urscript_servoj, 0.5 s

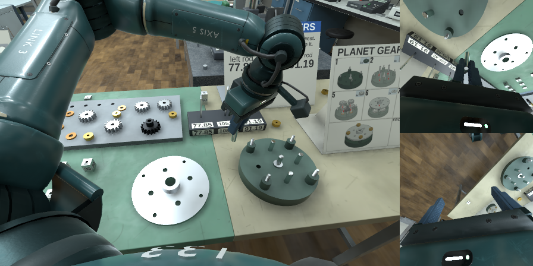R joints -16 134 39 99 -46 96 -147, 382 -291 334, 0 0 -100, 0 100 0, 110. L joints 113 30 -106 106 -81 92 -38, 435 140 144, 8 24 -97, -94 35 1, 11. Torso joints 370. Base. Head 30 43. Camera 101 42 443, 63 37 -69, 51 -86 0
servoj([-0.2764, 2.3417, 0.6755, 1.7363, -0.7949, 1.6763, -2.5581]) # right
rq_move(0) # right
servoj([1.9734, 0.5213, -1.8553, 1.8583, -1.4108, 1.6123, -0.6628]) # left
rq_move(231) # left
set_torso([0.370])
set_base([0.000, 0.000, 0.0000])
set_head([0.5323, 0.7556])

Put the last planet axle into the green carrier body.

servoj([-0.2762, 2.3404, 0.6752, 1.7372, -0.7948, 1.6757, -2.5580]) # right
servoj([1.8793, 0.2756, -1.8739, 1.7026, -1.4348, 1.5406, -0.5677]) # left
rq_move(255) # left
set_head([0.5311, 0.7554])
